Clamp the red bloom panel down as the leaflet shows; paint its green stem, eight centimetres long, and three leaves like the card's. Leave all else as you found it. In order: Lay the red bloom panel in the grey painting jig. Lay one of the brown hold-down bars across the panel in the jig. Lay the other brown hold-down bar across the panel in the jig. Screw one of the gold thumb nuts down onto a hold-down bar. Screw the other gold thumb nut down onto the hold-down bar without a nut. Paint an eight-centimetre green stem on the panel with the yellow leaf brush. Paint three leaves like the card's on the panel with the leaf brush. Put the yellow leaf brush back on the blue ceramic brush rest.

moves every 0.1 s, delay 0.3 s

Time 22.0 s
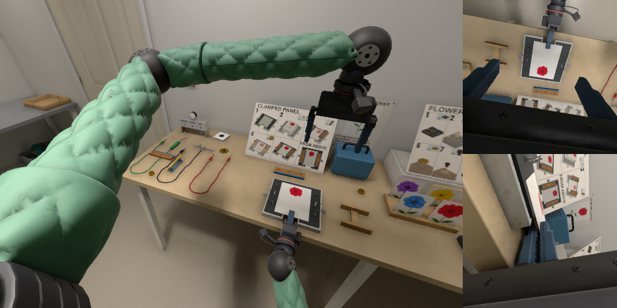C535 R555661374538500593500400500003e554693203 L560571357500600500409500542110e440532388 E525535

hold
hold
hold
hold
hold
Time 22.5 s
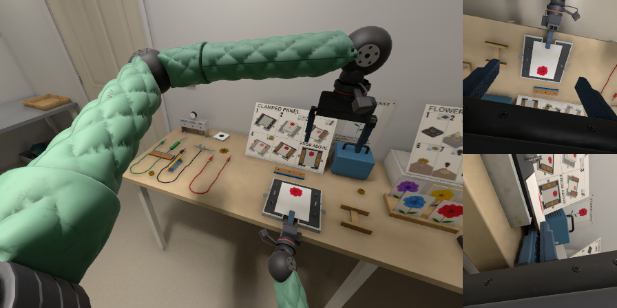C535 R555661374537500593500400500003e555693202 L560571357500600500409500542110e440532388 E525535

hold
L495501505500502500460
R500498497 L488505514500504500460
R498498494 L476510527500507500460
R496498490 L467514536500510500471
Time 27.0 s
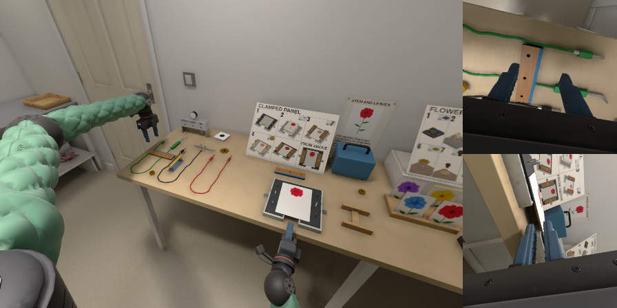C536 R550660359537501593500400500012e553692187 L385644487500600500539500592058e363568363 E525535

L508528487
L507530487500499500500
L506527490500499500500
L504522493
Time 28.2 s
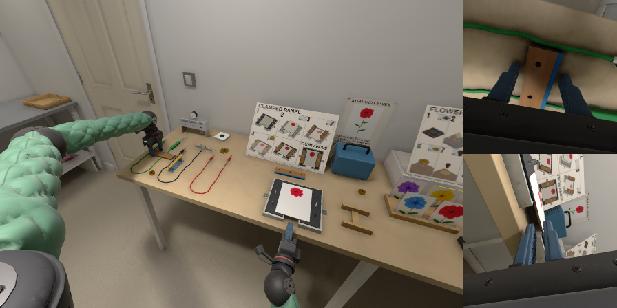C536 R550660359537501593500400501012e553692187 L388666481500600500538500593058e362576362 E525535

hold
hold
hold
hold
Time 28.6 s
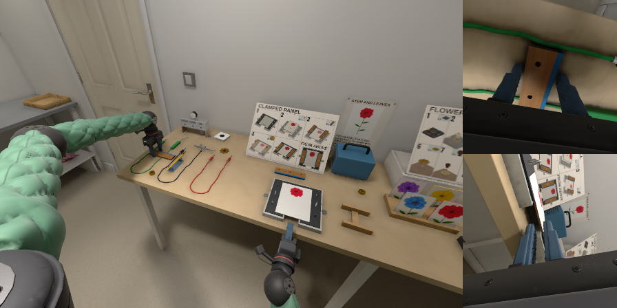C536 R550661359537501593500400500012e553692187 L388667482500600500538500593041e363575362 E525535

hold
hold
L501496498
L501495497
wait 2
L501497499
hold
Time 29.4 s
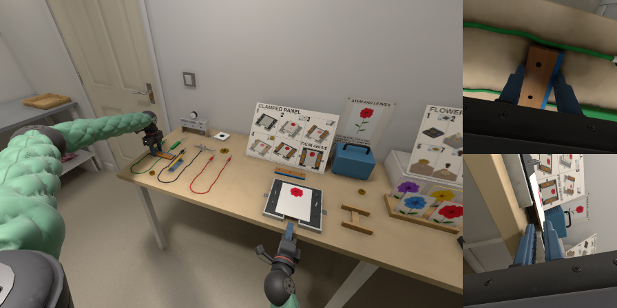C536 R550661359537501593500400501012e553692187 L389666481500600500538500593041e362574362 E525535

L501494499
L501489498
L502481498
L504471498500501500500
L512466498500503500500
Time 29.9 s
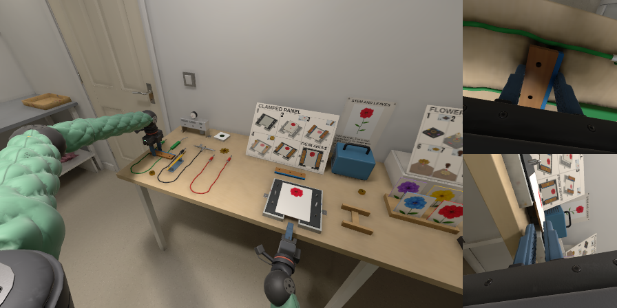C536 R550661359537501593500400501012e553692187 L389665481500600500538500593041e362574362 E525535

L526465496500507500500
L542467495500511500500e510492509
L554471492500514500500e513492511
L560475489500516500500e515495512
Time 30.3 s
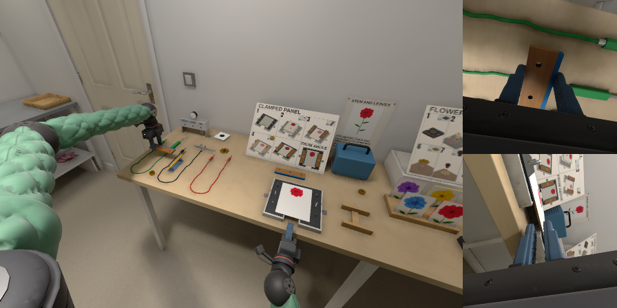C535 R551660359537500593500400500012e553692187 L392654481500600500541500591041e360571361 E525535

L562477486500516500500e516498512
L562481483499516500500e518500513
L563483482499516499500e519498513
L564485480500517499500e520499514
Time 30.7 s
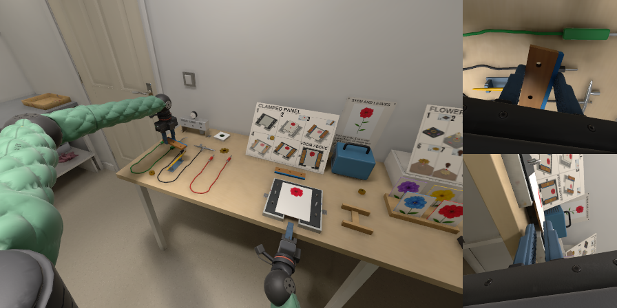C536 R550660359537501593500400500012e553692188 L415642478500600500559500581041e362566363 E525535

L562485478500516500500e520500513
L562487476500516500500e522502514
L562489476500516500500e524500515
Re500501505 L562491475500517500500e526500516
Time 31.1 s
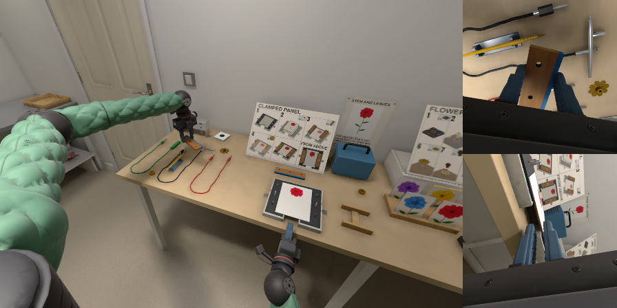C536 R550660359537501593500400500012e553692187 L438637471500600500575500567041e367565367 E525535

L562491474499516500500e529503516
L561492473499516499500e530502516
L560496471500516499500e531503516
L559496471500516500500e532502515
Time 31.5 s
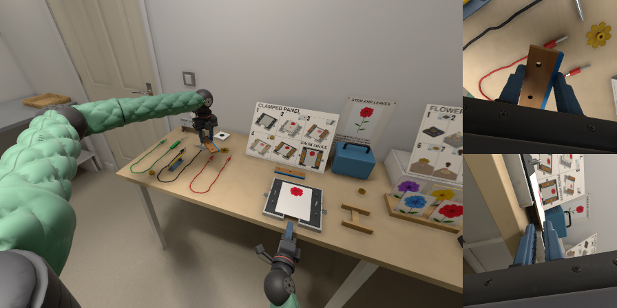C536 R550660359537501593500400501012e552692188 L464633462500600500588500547041e375564372 E525535

L559496470500516500500e534502515
L559497469500516500500
L558500467500516500500
L559501465500517499500
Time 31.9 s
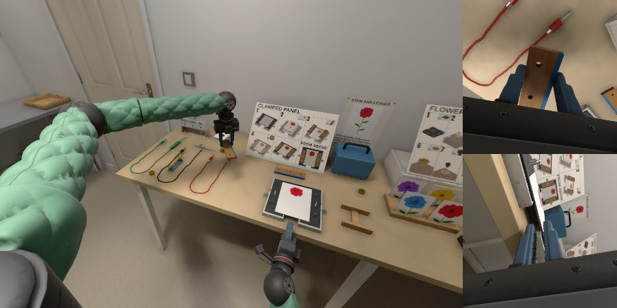C536 R550660359537501593500400500012e552692188 L493631449500600500598500521041e387564378 E525535

L557503465500516499500e539504512
L555506464500516500500
L555508462500517500500
L552511461500516500500
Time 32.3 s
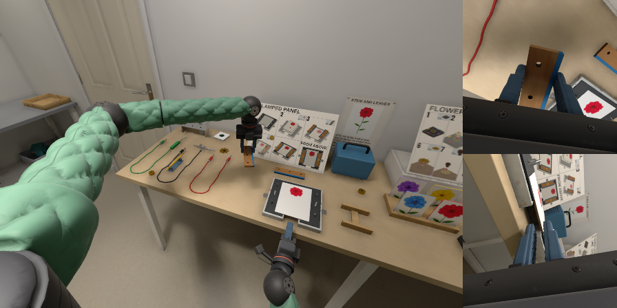C536 R550660359537501593500400500012e552692188 L515632437500600500600500500041e401566383 E525535

L548513462500515500500e541509507
L538511467500512500500
L527508475500509499500
L515504485500505499500
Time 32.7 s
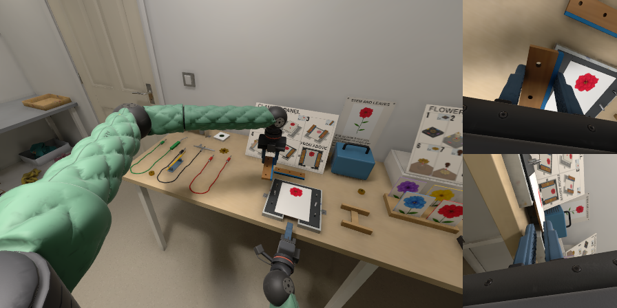C535 R549660359537501593500400501012e551692188 L540637420500600500597500474041e417568387 E525535

L506501493
L501499497500501500500
L500499499
hold
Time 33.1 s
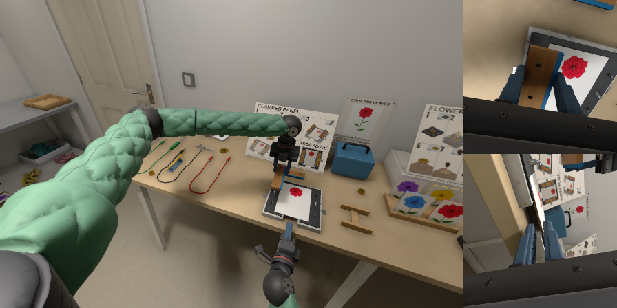C535 R549660359537501593500400500012e551692188 L549640411500600500593500463041e426570389 E525535

L500501497
L498504494
L496510491
L495517488
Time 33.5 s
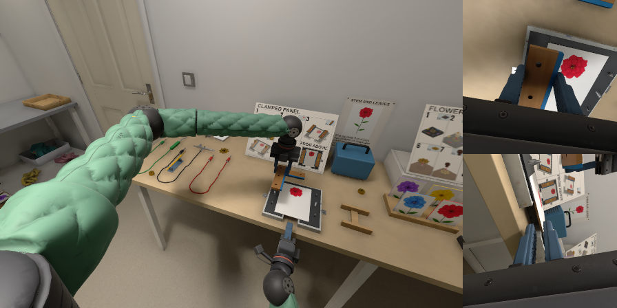C535 R549660359537501593500400501012e551692188 L550641411500600500593500462041e426571389 E525535

L495520488
L497520491e502510499
L499517495
L500511497
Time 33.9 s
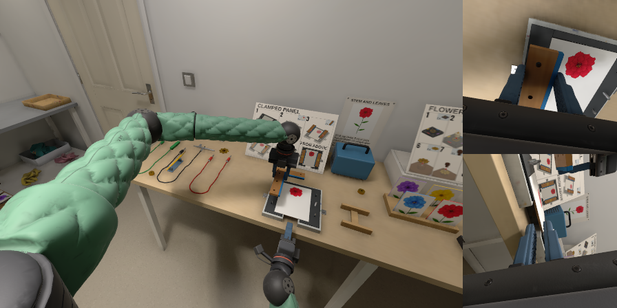C535 R549660359537501593500400500012e551692188 L548647407500600500593500462041e425573388 E525535

L500505498
hold
hold
hold
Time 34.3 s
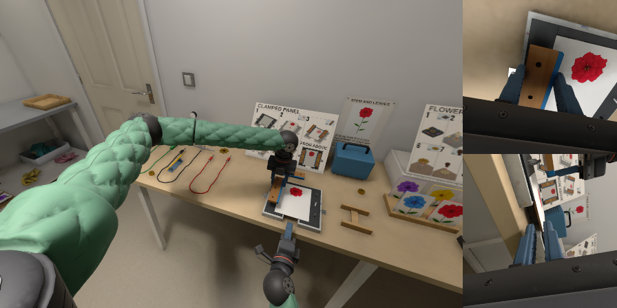C535 R549660359537501593500400501012e551692188 L547653406500600500593500462041e424576388 E525535

L500499499
L500502499
L501504499
L501504498
L500504498
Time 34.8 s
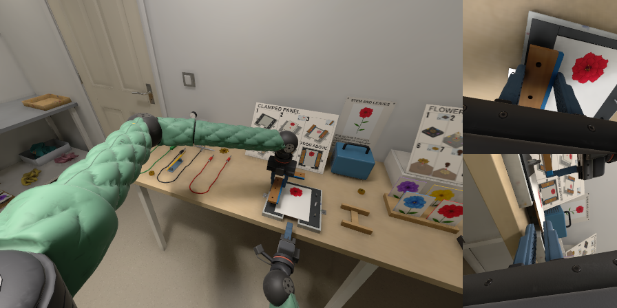C535 R549660359537501593500400500012e551692188 L547654406500600500593500462041e424577388 E525535

L500504499
L500504499
L500504498
L500504498
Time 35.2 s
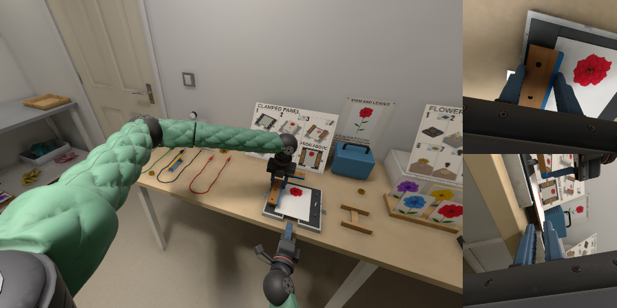C535 R549660359537501593500400500012e551692188 L547657406500600500593500462041e424578388 E525535

L501504499
L501504499
L500504499
L500502498
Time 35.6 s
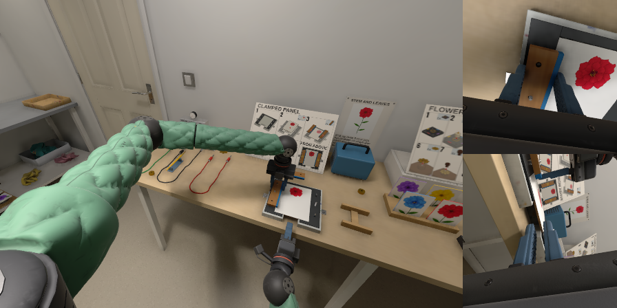C535 R549660359537501593500400500012e551692188 L547659405500600500593500463041e424579387 E525535

hold
hold
L500499499500499500513
hold
L501498499
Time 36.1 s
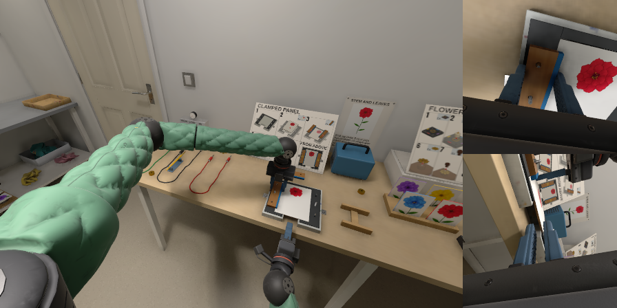C535 R549660359537501593500400500012e551692188 L547661406500600500593500463041e425580387 E525535

hold
hold
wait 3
R508497494 L500492499
R517496488 L500485499
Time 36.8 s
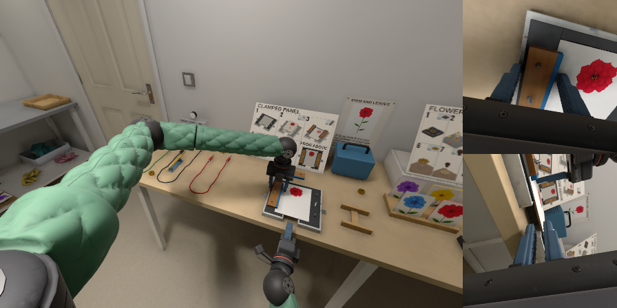C535 R549660359537501593500400500012e551692188 L547660406500600500593500463054e425580387 E525535

R529494479 L501476500500498500500
R541492471 L503470503500494501504e505486503
R548493467e541491471 L507473512500483501500
R552494465e542487467 L511479522500471500500
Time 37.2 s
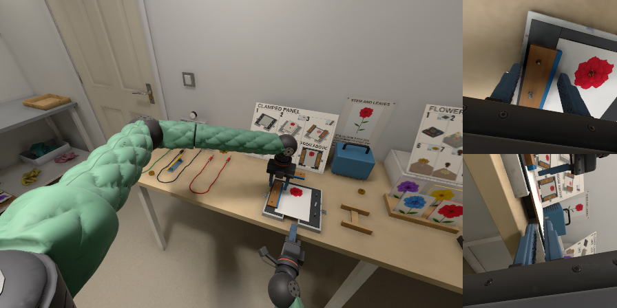C536 R552660357537501593500400501012e554691185 L547658406500600500593500463054e425579387 E525535

R552495465e542484465 L513487531500459500500
R553497464e542482463 L516492538500450500500
R552497465e539480464 L518494539500449500500
R554498463e537476462 L518494539501448500500
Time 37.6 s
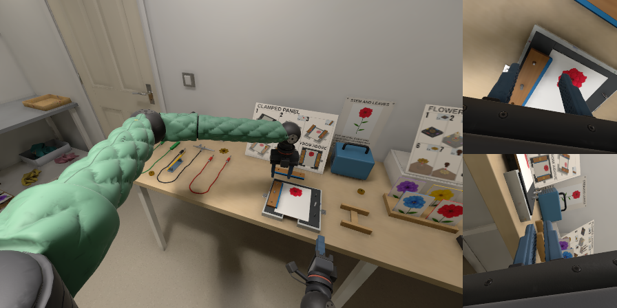C535 R574657342537501593500400501012e570688172 L550647413500600500600500495058e427574389 E525535

R553500463e532475462 L517494537501450501500
R552500464e527474463 L515494534501454500500
R552501464e522474465 L511496526501465500500
R552503464e516474466 L507497518501476500500
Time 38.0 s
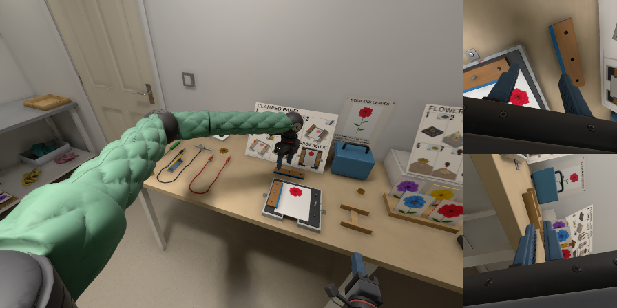C535 R597657327537501593500400501012e587678154 L557645430500600499576500565058e437574389 E525535

R549505466e509477469 L503498508501488500500
R543504470e503483476 L500498502
R533504477e500489484
R522503485e500495492
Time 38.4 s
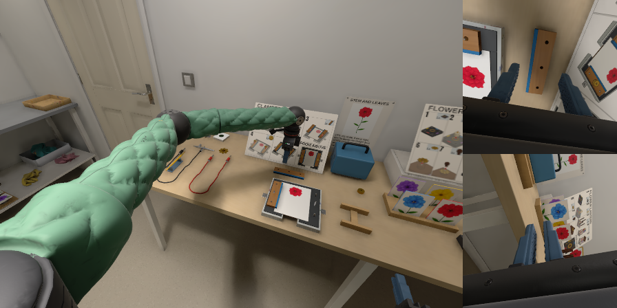C535 R619658312537501593501400501012e596666137 L562644440500600500538501592058e446575390 E525535

R510501493e501499499
R502500497e502501502
Re503501504
L499498499
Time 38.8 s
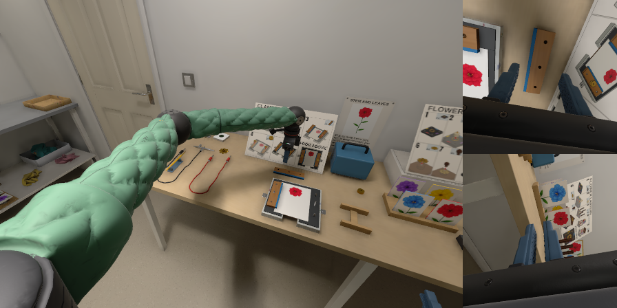C535 R632660304537501593500400501012e596660128 L562644441500600500538500593058e446574390 E525535

hold
hold
R498498500 L498499500
R497498501 L497499500
L497499500
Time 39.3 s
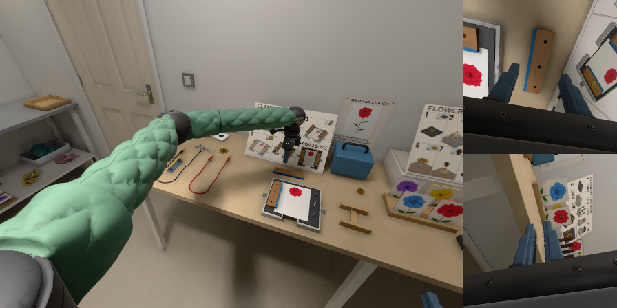C535 R632660304537501593500400500012e595660127 L562644441500600500538500593058e446575390 E525535

hold
R499499499
hold
L500501499
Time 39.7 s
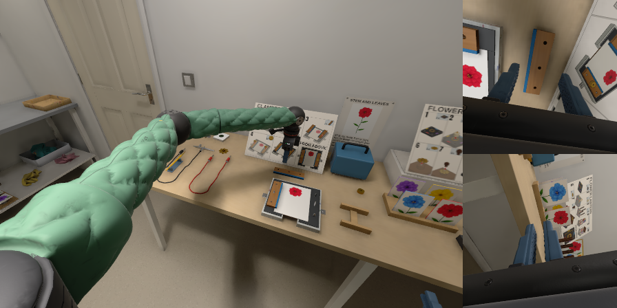C535 R631660304537501593500400500012e595660128 L561644441500600500538500593058e446575390 E525535

L501507498
L504516497500499500500
L507525496500498500500
L508531495
L507531495500499500500
L504526497
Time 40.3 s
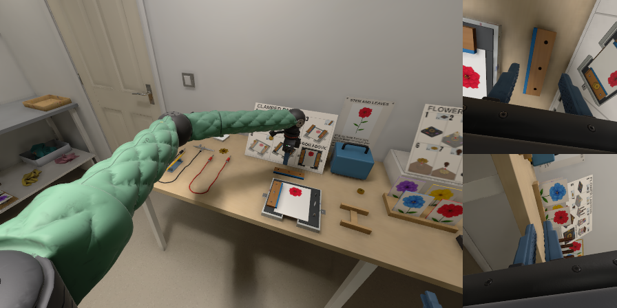C535 R632660304537501593500400500012e595660128 L563647441500600500537500593058e448577390 E525535

L501521499
L500515499
L499510499
L499504499
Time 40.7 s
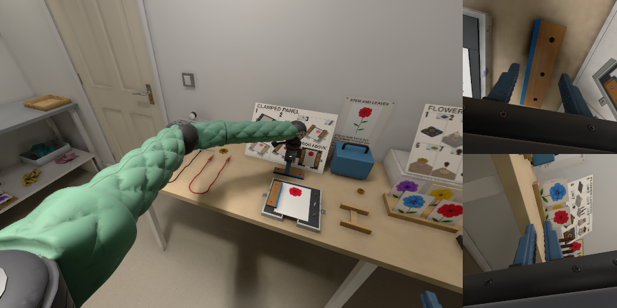C535 R631660304537501593500400500012e595660127 L566661439499600500536500593058e452584388 E525535

L499501499
hold
L499499500500500499472
Le506499500
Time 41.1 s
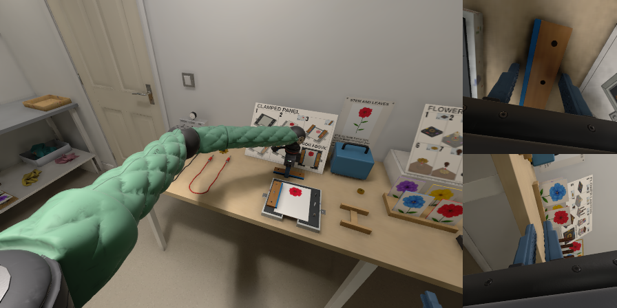C535 R631660304537501593500400500012e595660127 L566666439499600500536500593058e453587387 E525535

hold
hold
L499498499
hold
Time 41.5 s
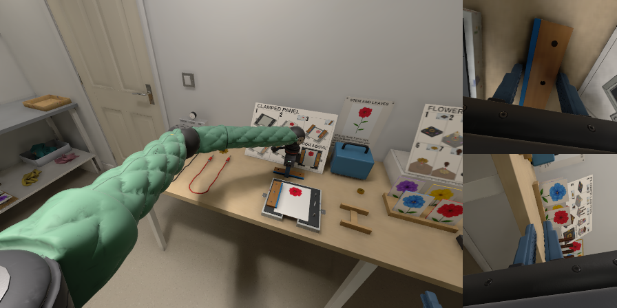C535 R631660304537501593500400500012e595660127 L566666439500600500536500593050e453586387 E525535

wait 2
L499493499
L499488499
L499479499500501500500
L499474497500503500500
L501472490500510500500
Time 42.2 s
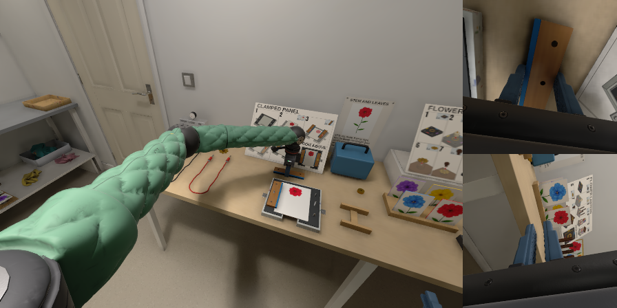C535 R631660304537501593500400500012e595660127 L566666439500600500536500593041e452586388 E525535

L503476482500519500500
L506479473500531500500e503490502
L508484466500539500500e502492501
L510487461500544500500e505493501
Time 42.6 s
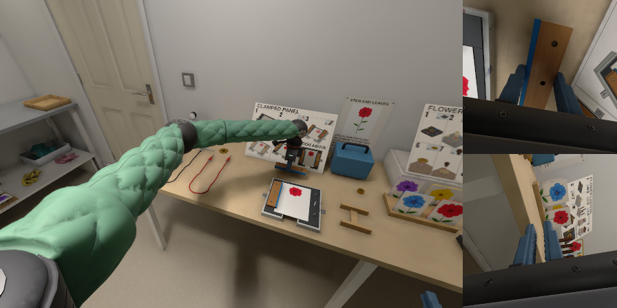C535 R631660304537501593500400500012e595660127 L567656437500600500542500591041e451582388 E525535

L510487459499546500500
L510487459499547500500
L510488459500547500500
L509489462500543500500e508495500
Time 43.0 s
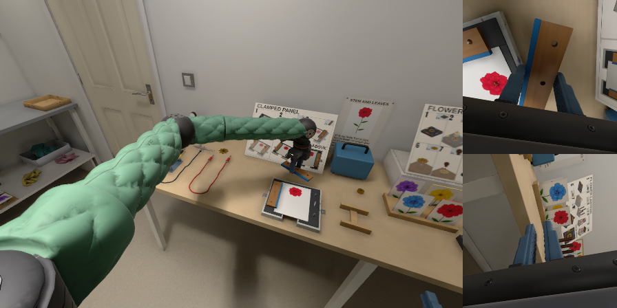C535 R631660304537501593500400500012e595660128 L570650424500600500582500557041e449577389 E525535

L508490466499538500500e509494500
L506492475499529500500e510495500
L503494484500518500500
L500496492500509500500
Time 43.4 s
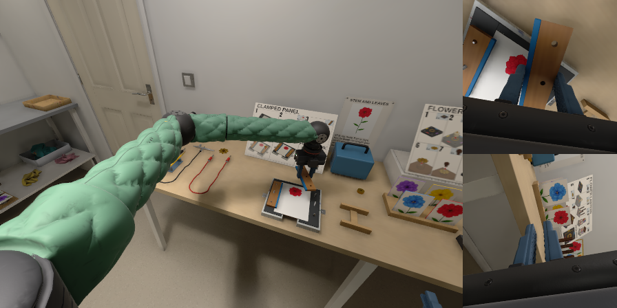C535 R631660304537501593500400500012e595660128 L575645407500600500600500493041e450575390 E525535

hold
hold
hold
L500500495
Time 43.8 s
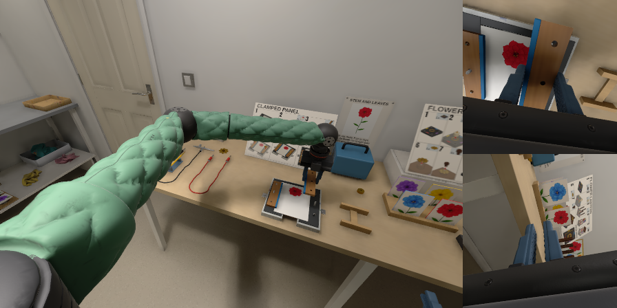C535 R631660304537501593500400500012e595660128 L577643399500600500593500463041e452572390 E525535

L501502489
L502505481
L503507476
L503510474
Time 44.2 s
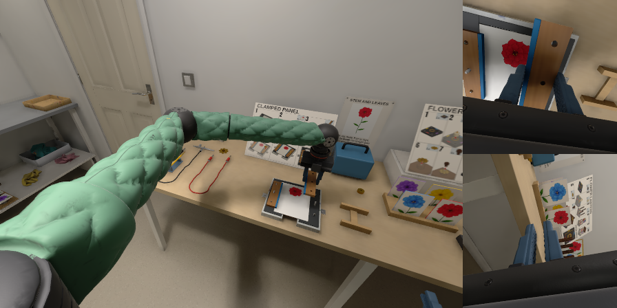C535 R631660304537501593500400500012e595660128 L577643398500600500593500463041e452572390 E525535

L503512477
L502514483
L500514491
L499511496
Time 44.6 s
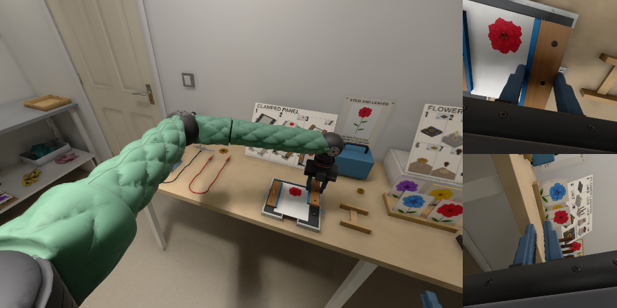C535 R631660304537501593500400500012e595660128 L579647390500600500593500463041e453575390 E525535

L499506498
hold
L499499500
hold
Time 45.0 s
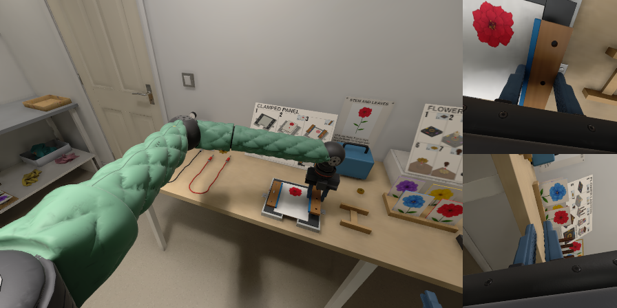C535 R631660304537501593500400500012e595660128 L579653385499600500593500463041e455579389 E525535

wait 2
L498501499
L498503499
L498504500
L499504500
L499504499
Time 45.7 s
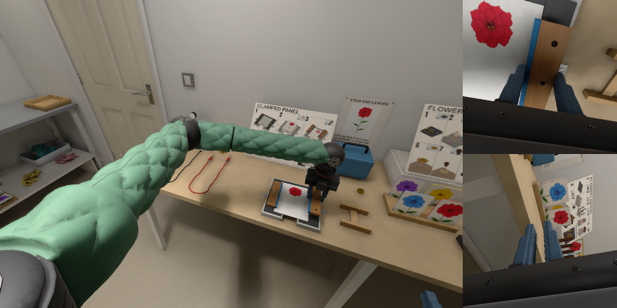C535 R631660304537501593500400500012e595660128 L579654385500600500593500463041e455580389 E525535

L499504499
L498504499
L498504499e503502499
L499504500e503502499
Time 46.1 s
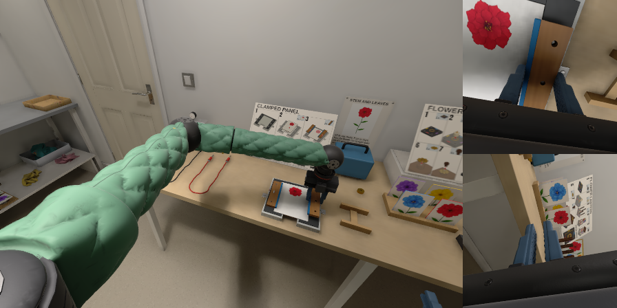C535 R631660304537501593500400500012e595660128 L579656385500600500593500463041e455581388 E525535

L499504500e504503499
L499505499
L499503499
hold
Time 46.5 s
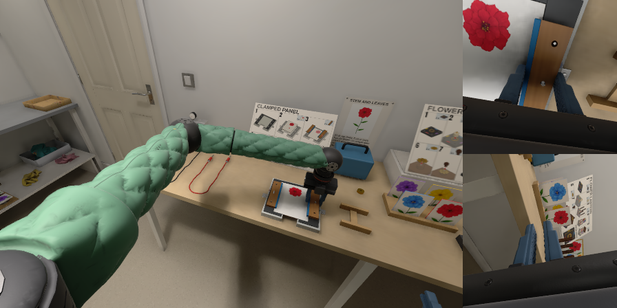C535 R631660304537501593500400500012e595660128 L579659385500600500593500463041e455582388 E525535

hold
L499499500500500499513
hold
L499498500
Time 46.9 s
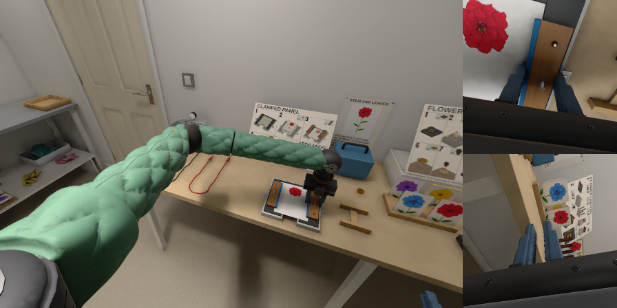C535 R631660304537501593500400500012e595660128 L579660385500600500593500463041e455582388 E525535

hold
hold
hold
hold
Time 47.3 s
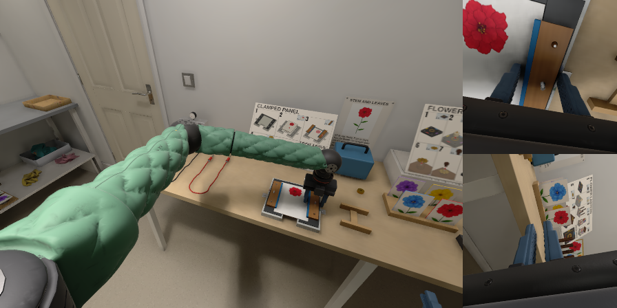C535 R631660304537501593500400500012e595660128 L580661385500600500593500463054e455582388 E525535

hold
L498493499
L498485499
L496475500500499500500
L491471502500498500490
L477474506500496500500
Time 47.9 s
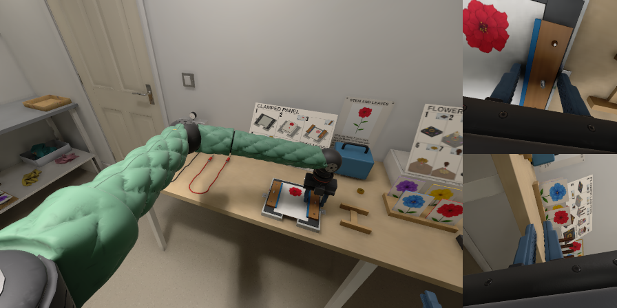C535 R631660304537501593500400500012e595660128 L579660385500600500593500463054e455582388 E525535

L462481510500493500500e467490503
L447491516500490500500e453493502
L439497518500488500500e444498499
L434500519499488500500e441500496
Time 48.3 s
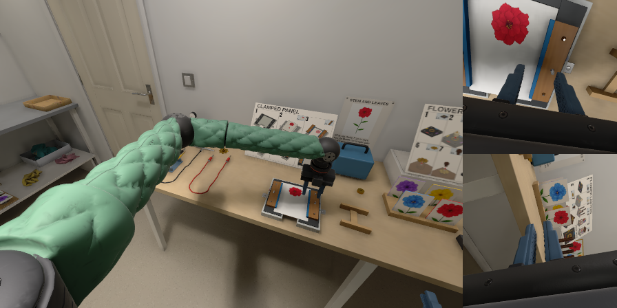C535 R631660304537501593500400500012e595660128 L573648387500600500594500467044e449577390 E525535

L435499520499488500500e442499493
L436500519500487500500e445497491
Re504501504 L436500518500487501500
L433499519500487501500
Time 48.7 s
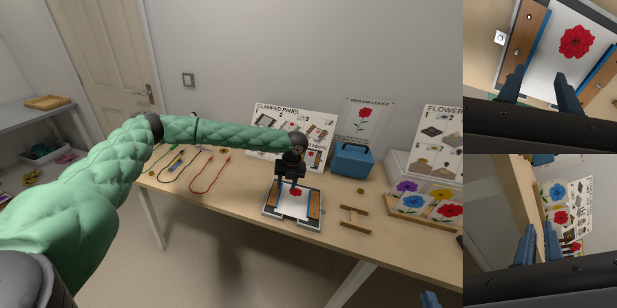C535 R631660304537501593500400500012e595660128 L551647394501600500598499481044e425575389 E525535

L435498520500488500500
L434500520500488500500
L436500519500488500500
L436499519500487500500e454493478
